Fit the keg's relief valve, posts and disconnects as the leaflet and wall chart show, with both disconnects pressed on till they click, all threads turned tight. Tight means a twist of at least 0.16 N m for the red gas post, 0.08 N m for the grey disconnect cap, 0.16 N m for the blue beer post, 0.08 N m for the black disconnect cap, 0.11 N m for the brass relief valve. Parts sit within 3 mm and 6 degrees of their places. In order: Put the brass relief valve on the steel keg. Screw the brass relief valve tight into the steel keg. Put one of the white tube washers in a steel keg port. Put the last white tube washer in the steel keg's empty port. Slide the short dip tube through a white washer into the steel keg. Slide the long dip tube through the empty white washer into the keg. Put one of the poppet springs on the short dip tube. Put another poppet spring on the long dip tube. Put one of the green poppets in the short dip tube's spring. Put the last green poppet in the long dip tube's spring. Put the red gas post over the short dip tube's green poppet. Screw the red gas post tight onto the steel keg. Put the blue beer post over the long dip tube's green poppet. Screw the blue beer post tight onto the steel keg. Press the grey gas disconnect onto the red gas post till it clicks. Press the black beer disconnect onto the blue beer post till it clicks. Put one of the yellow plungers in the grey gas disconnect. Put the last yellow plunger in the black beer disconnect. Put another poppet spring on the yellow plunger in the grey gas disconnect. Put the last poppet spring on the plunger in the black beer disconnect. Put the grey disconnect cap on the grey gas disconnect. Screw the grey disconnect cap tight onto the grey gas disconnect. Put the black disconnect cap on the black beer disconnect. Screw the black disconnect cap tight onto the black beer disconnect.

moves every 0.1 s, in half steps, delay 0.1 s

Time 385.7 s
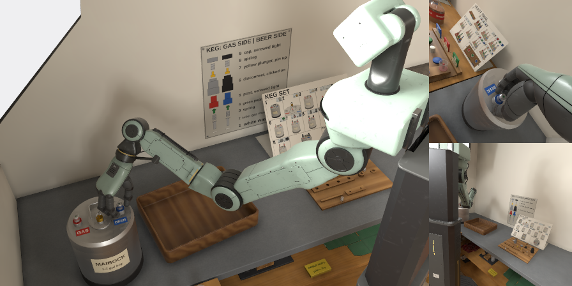C540 R416774501500600501438500421030t519531648i531581650m508581649r487548580e503745491

R500498500500452500500t500504500i500496500m500496500
R501498499500478500500
Rt500504500i500495500m500496500
Rt500504500i500495500m500496500
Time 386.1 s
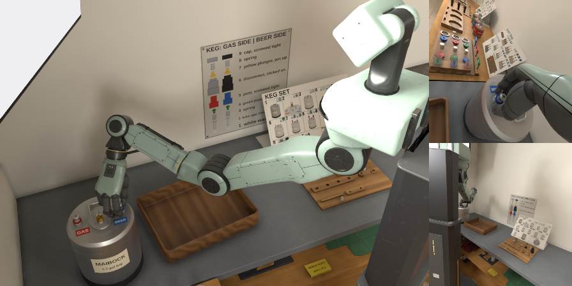C540 R416774501500600500471500404025t519534648i531578650m508578649r487548580e495734494

Ri500495500m500496500
Rt500501500i500499500m501500500
Rt501505499i499498499m500498499r500500499
R500500500500524500500t501511497i499496498m500496498r500500496
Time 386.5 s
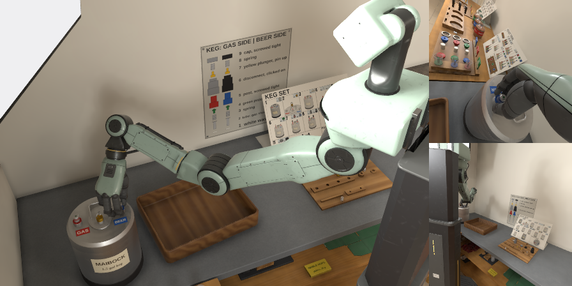C540 R416774501500600500471500404021t519535649i531574650m508576650r487548580e495734494

R500500500500552500500t501514496i499494498m499494498
R500500500500566500500r500500496
R500500500500574500500t502513496i499494498m500493497r500500497
R500500500500580500500r500500497
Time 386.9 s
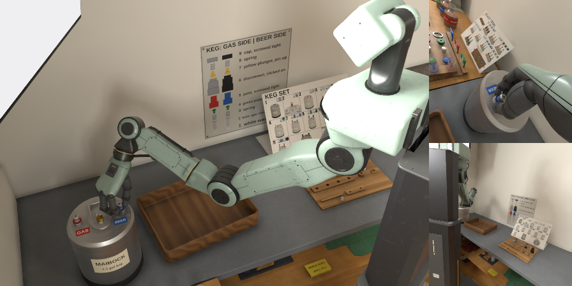C540 R416774501501600500436501423018t519538648i531574650m508576650r487549575e501744491

R497500500501582501500t502512497r500501497
R499500501501580501500m500493498r500501497
R500500500501580501500
R499500501500582500500r500501497
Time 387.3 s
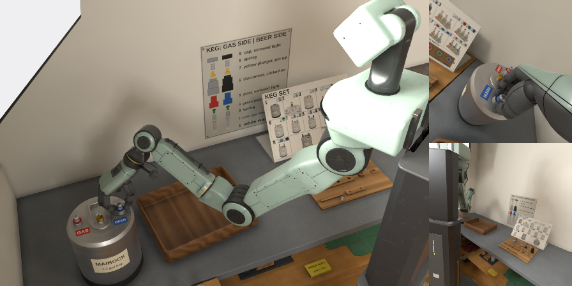C540 R416774501500600500401500483018t520538648i531574649m508575650r487549571e514758481

R499500501500580500500
R500500500501578501500
R500500500503578500500r500501498
R500500503501578499500
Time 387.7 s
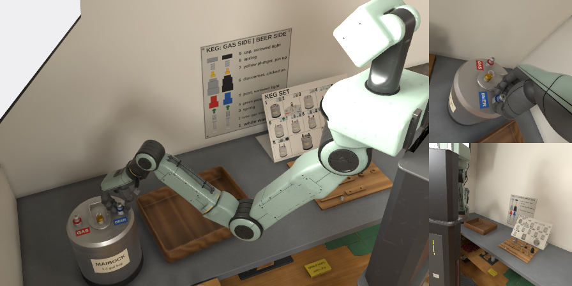C540 R416774501500600500410500544018t520537648i531574649m508575650r487551568e516762472

R500500503501580499500
R500500503501582499500
R500500503501582499500
R501500501501582499500
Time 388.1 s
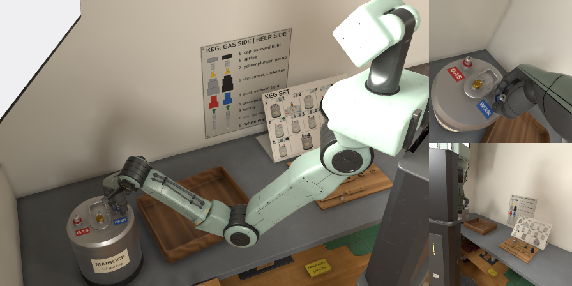C540 R416774501500600499446501584018t521537648i531573649m508575650r486551567e511760466

R503500503501584499500t499512497i499495499m499495498
R503500503501562499500t500505499i499498500m500498499
R501500501501528499500t500501500i500501500m500501500
R503500503500508500500t500499500
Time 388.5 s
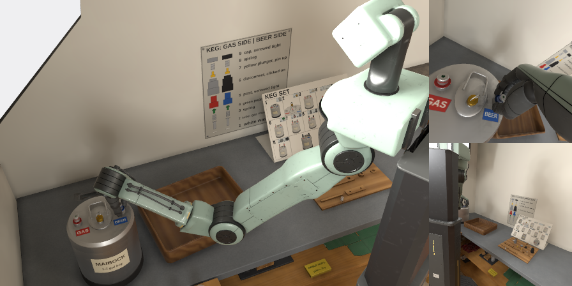C540 R415774501500600500495500600019t520536649i531574650m508575650r486551567e501752463

R503500503500500500500m500501500
R501500501500474500500t500500499i500501500m500501500
R500502500500440500500t500499499i500502500m500502500
R500502500500422500500t500497500i500504500m500504500
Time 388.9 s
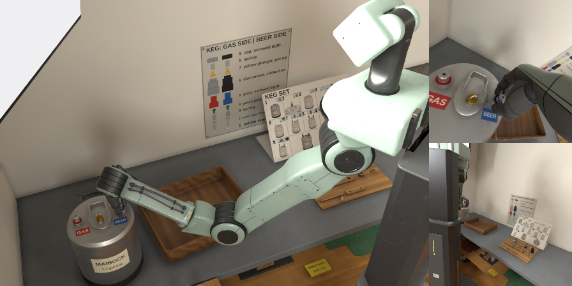C540 R416774501500600500476500597023t521534648i531576650m508577650r486551567e504755463

R501498501500416500500t500497500
R501498501500416500500t500499500r500499504
R499500499499416501500t499500500i500502500r500497507
R499500499499418501500r500497508
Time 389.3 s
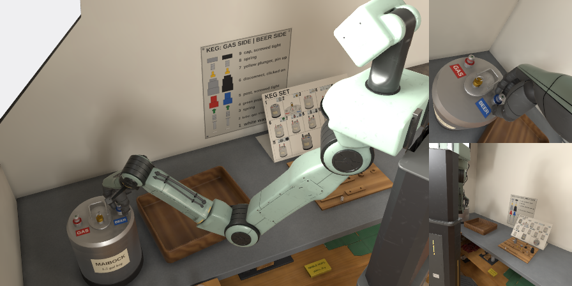C540 R416775501501600500423501563029t520532648i531579650m508580650r487550571e513761469

R500498500499420501500i499501500r500499507
R500498500497420503500r500500505
R500498500497420503500
R500498500499418501500r500500502
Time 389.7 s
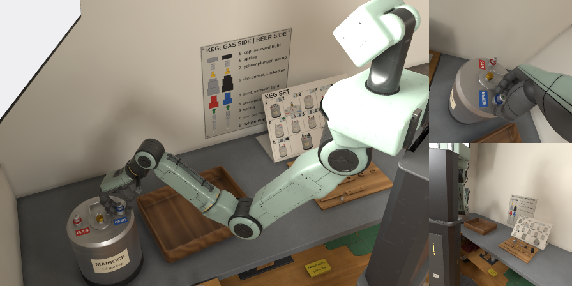C540 R416775501501600501400501508029t520532649i530580650m508580650r487548578e515760477

R499498501499416501500
R499498501497416500500
R500498500497418500500
R500498500497418500500
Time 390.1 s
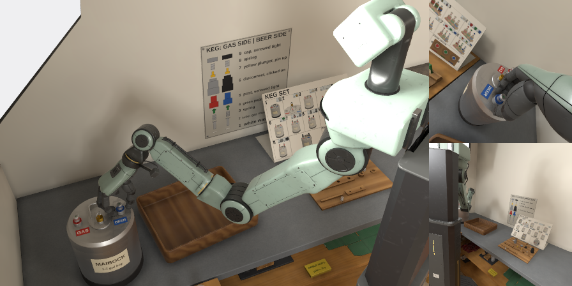C540 R416775501501600501412501453029t520532649i530580650m508580650r487548579e511755484

R499498499499420501500
R497496500499424501500
R500496500497428500500i500501500
R500496500497446500500t500503500i500497500m500496500
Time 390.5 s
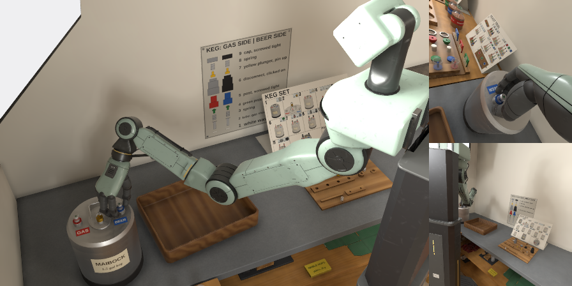C540 R416775501500600501454501411029t520532649i530580650m508580650r487548579e500742492

R500498500500472500500t500504500i500496500m500495500
R500498500500490500500t500504500m500495500
Rt500504500i500496500m500495500
R500500500500520500500t500499500i500496500m500500499
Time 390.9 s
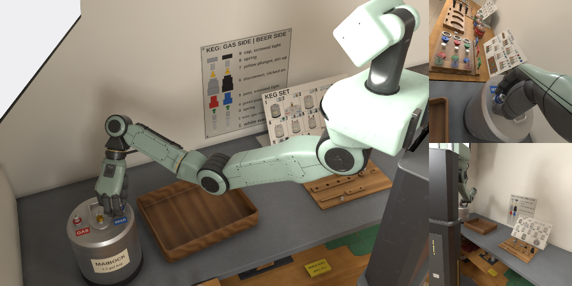C540 R416774501500600500472500404022t520535649i530577650m508576650r487548579e494734494

R500500500500548500500i500496500m500501499
R500500500500564500500t500504499i500501500m500497499
R500500500500572500500t501510498i499498499m500494499r500500498
R501500501500578500500t501515496i499495498m500492498r500500496
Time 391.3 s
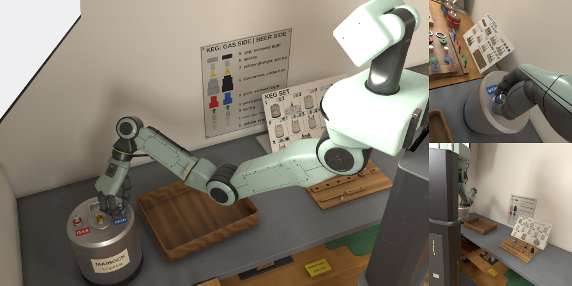C540 R416774501501600500439501421021t519535649i531575650m508575649r487548579e501743492

R501502499501582501500i499494498
R501502499501582501500m499493497r500500496
R501500499500582500500i499494498r500500497
R499500499500582500500m499493497r500500497
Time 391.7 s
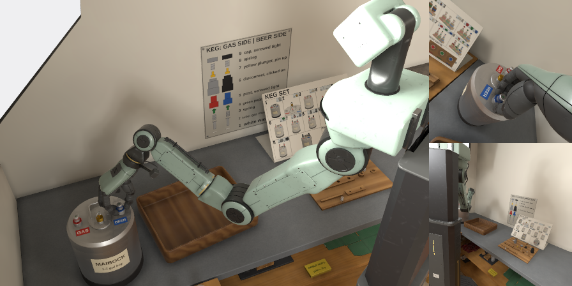C540 R416774501500600500404500472018t519537648i530575649m508574650r487548574e511756484

R499500499501580501500r500501497
R500500500503580500500
R500500500503580500500t502513497r500501497
R499500499501580499500
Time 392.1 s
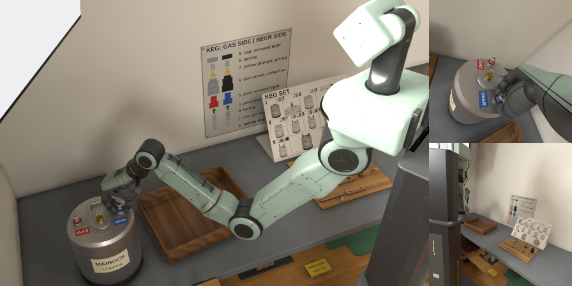C540 R416774501500600499409500541018t519537648i530575649m508573649r487549570e516762472

R499500499501580499500m500494498r500501497
R500500500503580500500
R500500500501582499500
R497500500501584499500r500501499
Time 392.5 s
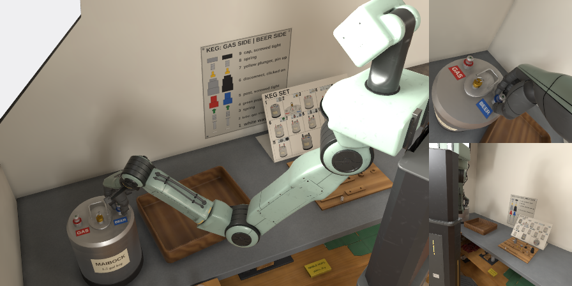C540 R416774501499600499443500582018t520537648i530575649m508573649r487550568e512760467

R497500500503584497500
R500500500503568497500t501507498i500497499m500497499
R500500500501536499500t500501500i500501500m500501500r500499501
R499500501501512499500t501500500
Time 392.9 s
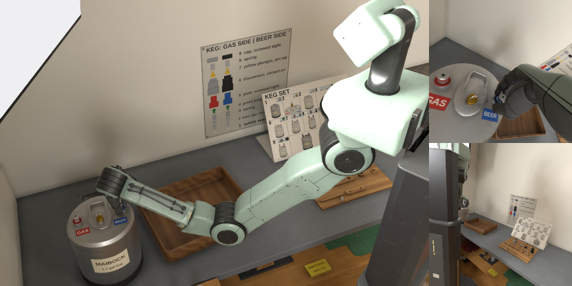C540 R416774501499600500494500600019t519536649i531574649m508573649r486551567e501752463

Rt501500500i500501500m500501500
R500500500499482499500t501500500i500501500m500501500
R500502500499446499500i500502500m500502500
R501502501500424500500t500497499i500504500m500504500
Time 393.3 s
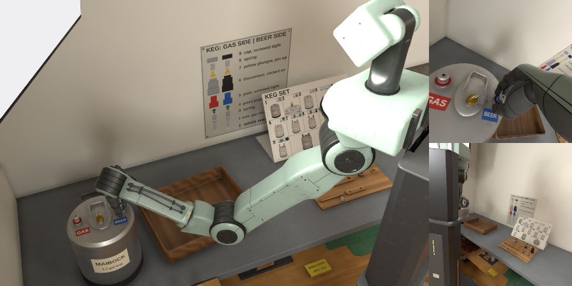C540 R416774501500600500485500599022t520534649i531576649m508575649r487550568e501752463

R501500501500418500500i500503500
R501498501499416501500i500501500m500502500
R500500500499418501500t500499500i500501500m500502500r500499504
R500500500499420501500r500499506
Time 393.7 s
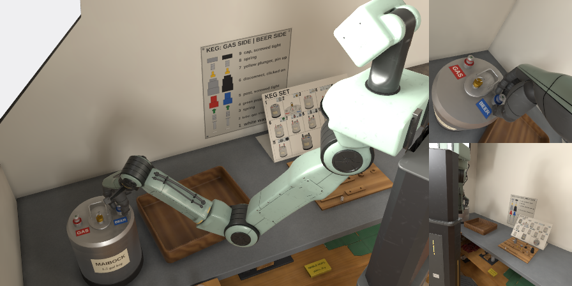C540 R416775501501600500425500566028t520531648i531579649m508579649r487550569e513761468

R500500500499420501500i500501501r500499507
R500500500499420501500m500501500r500499507
R500500500499420501500
R500500500497420500500r500500503
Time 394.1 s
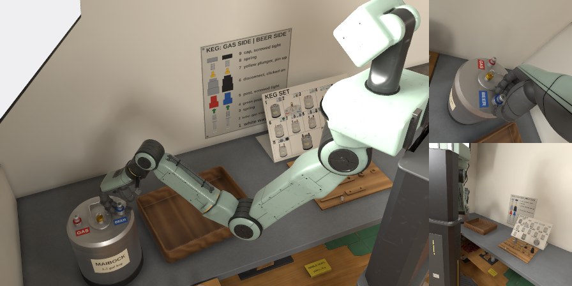C540 R416774501500600501402500518030t520531648i531580650m508580650r487548577e516761474

R501500501497418500500r500500502
R500498503497418500500
R500498500497418500500
R500498500497418500500
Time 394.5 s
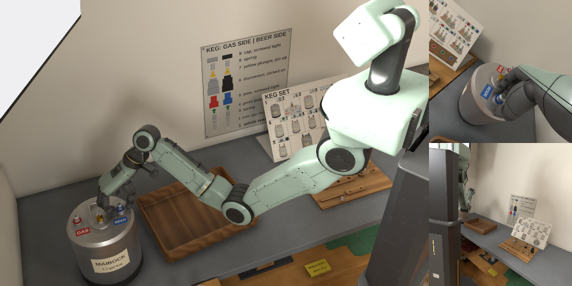C540 R416775501500600501414501449030t520531648i531580650m508581650r487548580e509753486

R500498500499420499500
R500498500499424499500
R500498500497426500500
R500498500499442501500t500502501i500496500m500498501
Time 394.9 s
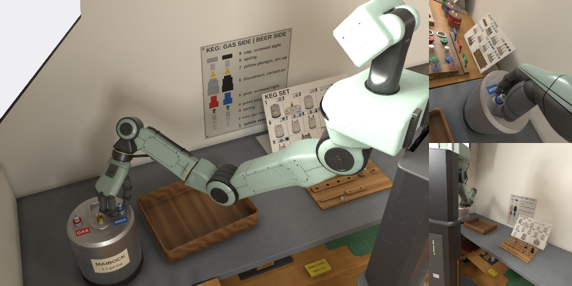C540 R416775501500600500451500413030t520531648i531580650m508581650r487548580e501743492

R500498500500468500500t500504501i500494500m500496501
R501498499501488499500t500504500i500494500m500495500
R500498500t500506500i500494500m500494500
Rt500506500i500499500m500494500
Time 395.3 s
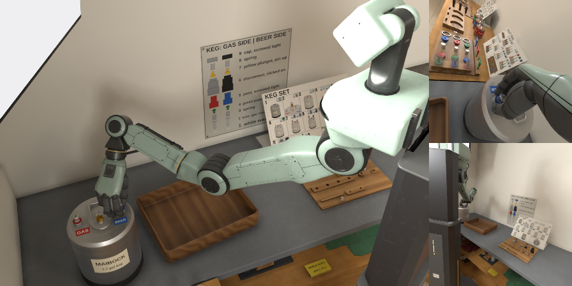C540 R416774501500600500472500404022t520534649i531575651m508576650r487548580e495734494

Rt500502499i500497499m500499499
Rt500507498i499495498m500497498r500500498
R500500500500514500500t500509497i499493498m500496497r500500496
R500500500500542500500
R500500500499562501500t501509498m500495499r500500496
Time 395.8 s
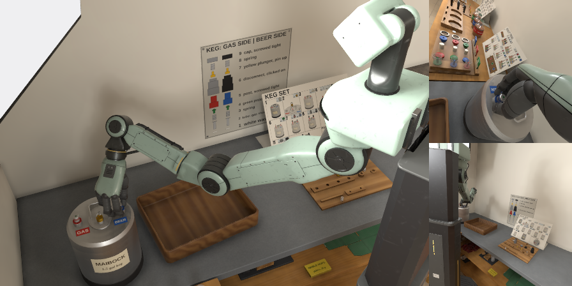C540 R416775501500600501463501407019t519536649i531573650m508574650r487548577e498739493

R500500500499570501500i499494498m500496499r500500497
R500500500500576500500t502510497m500495498r500500497
R500500500500580500500t502511497i498493498r500501497
R500500500500582500500r500501497
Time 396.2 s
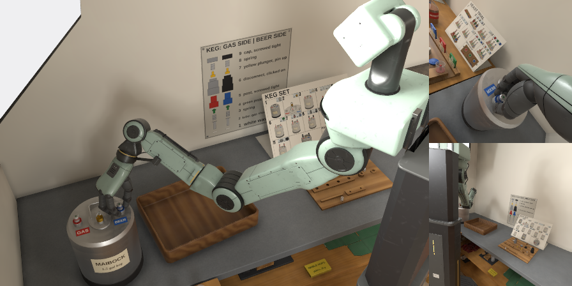C540 R416775501500600500419500441018t519536648i532573650m508574650r487548573e509753486

R500500500500582500500r500501497
R500500500501580501500i499493498r500501497
R500500500501580501500
R500500500500580500500
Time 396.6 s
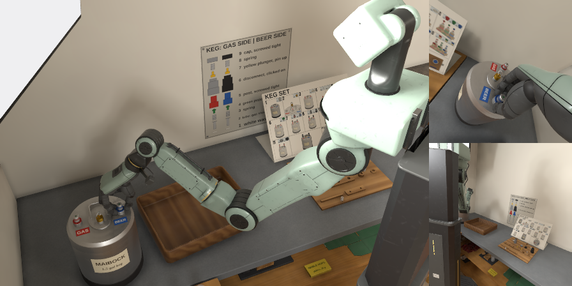C540 R416775501500600500400500501018t519536648i531573650m508574650r487550569e516761477

R500498500501578499500t502510498r500502499
R501500501501578499500
R501500501501580499500t505510497
R501500501501580499500
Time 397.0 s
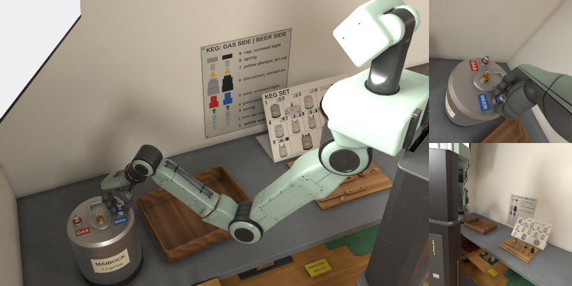C540 R416775501500600499414500552018t517537648i532572650m508575650r487552568e515762471

R500500500503582500500
R501500501501584499500t506510498i498494498m500496499
R500500500501584499500m500496499
R500500500501572499500t506510498
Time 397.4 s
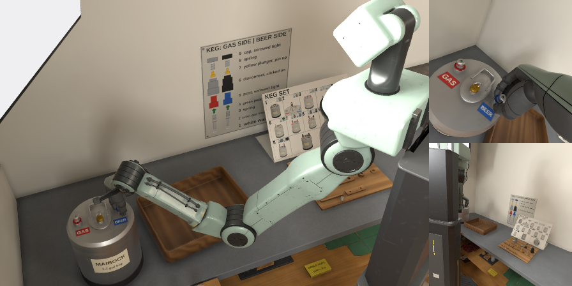C540 R416774501499600499462500592018t518536648i532572650m508574649r487552568e507757465

R501500501501538499500
R501500501501510499500
hold
hold
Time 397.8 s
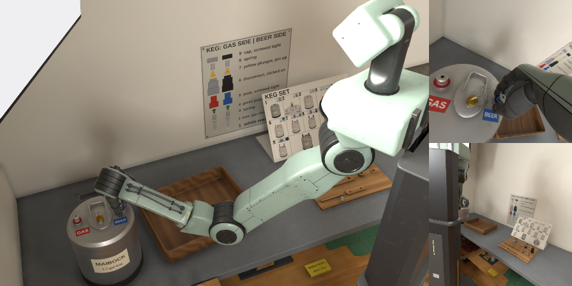C540 R416774501500600500494500600018t520536649i531572650m508574650r487552568e501751463

R501500501499504499500t502507499i499496499m500497499
R501500501499506499500t500501500i500499500m500499500
Rt499500500i500501500m500501500
R501500499500494500500t499500500
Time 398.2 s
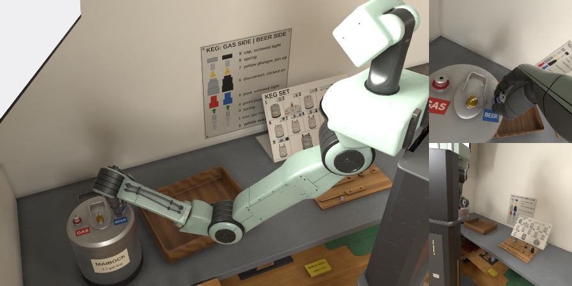C540 R416774501500600500497500600020t520534649i532573650m508574650r487552568e500751463

R500502500500464500500t500500499i500501500m500502500
R500502500500434500500t500499500i500501500
R501500501499420501500t500496500i500504500m500504500
R501498501499418501500t500495500i499508499m500505500r500498505
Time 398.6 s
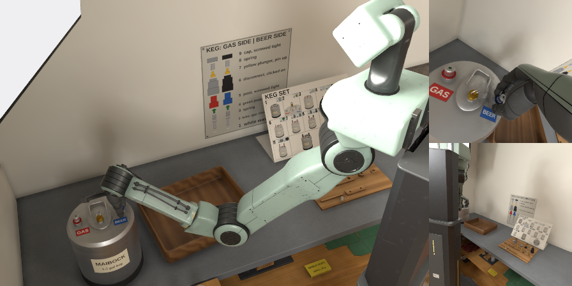C540 R416775501501600500471500596023t520534649i532575651m508576650r487552568e505755464

R500498500499418501500t500497500i499506500r500497508
R500500500499420501500t500501500i499503500r500497508
R500500500500426503500t500504500i500498500m500497500r500499507
R500498500500450503500t500506500i500494500m500494500
